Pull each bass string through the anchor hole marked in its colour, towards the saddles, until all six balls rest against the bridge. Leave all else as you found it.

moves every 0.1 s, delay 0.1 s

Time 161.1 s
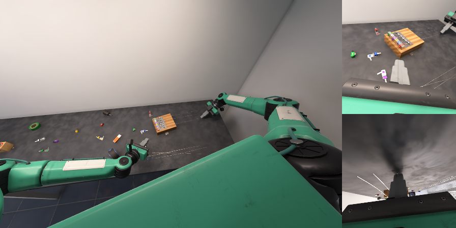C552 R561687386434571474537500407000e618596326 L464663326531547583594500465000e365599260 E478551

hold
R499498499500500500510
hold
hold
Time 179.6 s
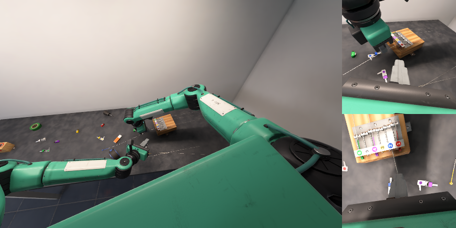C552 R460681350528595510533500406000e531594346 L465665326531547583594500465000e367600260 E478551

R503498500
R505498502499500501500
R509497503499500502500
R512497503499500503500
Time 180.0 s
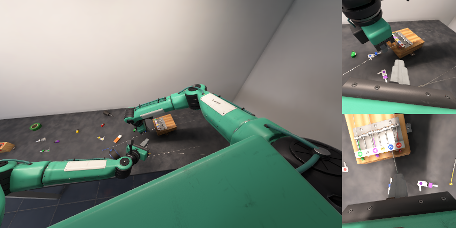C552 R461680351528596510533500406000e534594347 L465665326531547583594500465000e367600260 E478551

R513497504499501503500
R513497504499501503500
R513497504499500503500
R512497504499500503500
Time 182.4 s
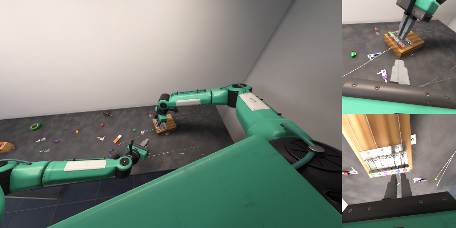C552 R477671357466593487537500407010e585595345 L464665326531547583594500465000e366600260 E478551

R508507503495500513500
R506507502496500511500
R503508500
R501508499499500502500
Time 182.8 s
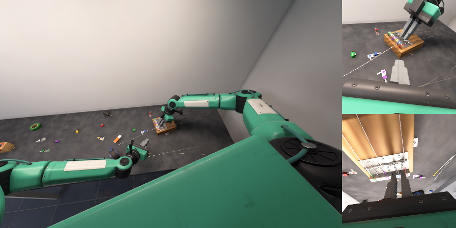C552 R480674359450584480537500407010e592600340 L464665326531547583594500465000e366600260 E478551

R500507498
R500505499
hold
hold
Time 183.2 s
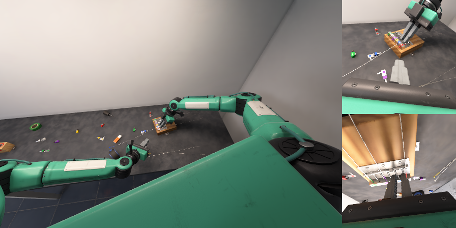C552 R480677359449584480537500407010e591601340 L464665326531547583594500465000e366600260 E478551

hold
hold
hold
R500499498
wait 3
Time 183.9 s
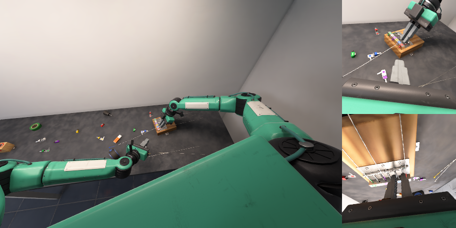C552 R480677359449584480537500407010e591601340 L464665326531547583594500465000e366600260 E478551

hold
R499500499
hold
hold
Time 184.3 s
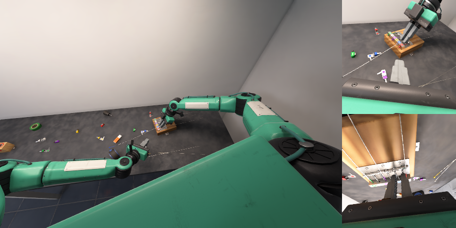C552 R480677359449584480537500407010e591601340 L464665326531547583594500465000e366600260 E478551

hold
hold
R500499499500500500490
hold
hold
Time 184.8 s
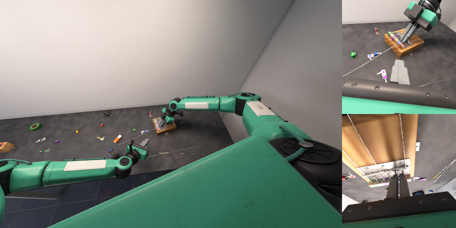C552 R480677359449584480537500407000e591601340 L464665326531547583594500465000e366600260 E478551

hold
R501498499
R502497499
R505496501e502495502
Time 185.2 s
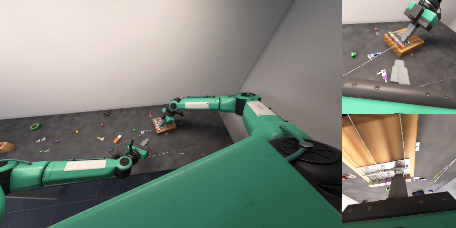C552 R480677359449584480537500407000e591601340 L464665326531547583594500465000e366600260 E478551

R510495503
R516495506
R523496508500500501500
R530498510499500503500
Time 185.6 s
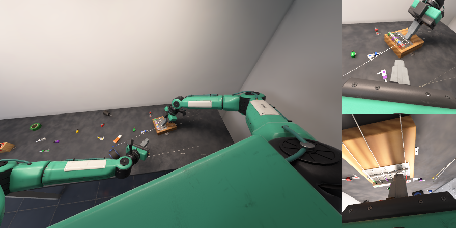C552 R487675362449584480537500407000e597598339 L464664326531547583594500465000e366599260 E478551

R536500512498500504500
R538500514498500504500
R537501513499500504500
R537503513499500504500e517497490
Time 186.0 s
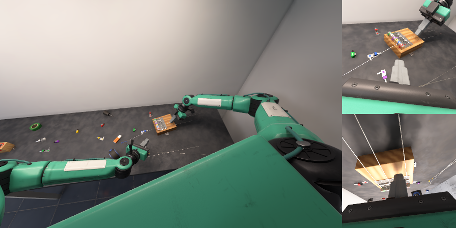C552 R503676368444580478537500407000e607598333 L464664326531547583594500465000e366599260 E478551

R538505513498500504500e515497491
R538506514498500503500
R537508513499500503500
R536508513499500503500
